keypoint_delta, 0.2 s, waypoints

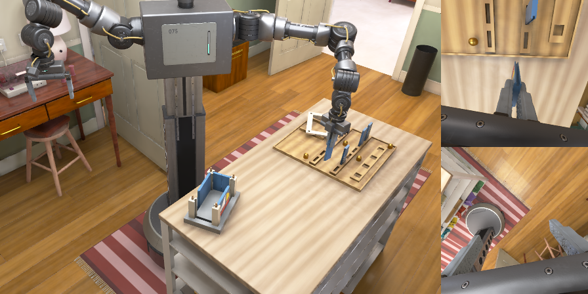R -550 696 1173, 0 100 0, -98 0 -22, 110. L 485 960 1301, 0 100 -1, 62 -1 -78, 8. Base. Camera 1141, 2 61 79, 100 -3 0

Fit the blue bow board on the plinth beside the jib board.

R500500499 L449487476488500505510500500 B500500500
